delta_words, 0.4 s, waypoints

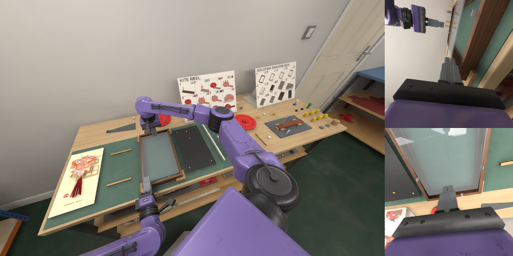R -218 541 499, -3 99 11, -95 1 -32, 0. L -201 567 238, -33 10 94, 2 99 -10, 1. Base. Head -43 45. Camera 623, 0 71 71, 100 0 0

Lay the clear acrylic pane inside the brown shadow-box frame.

R left 6 down 32 away 14 tipnear 2 tipright 1 open 5 L left 2 down 6 away 5 tipnear 2 ccw 1 tipright 1 close 1 B500500500 E500500
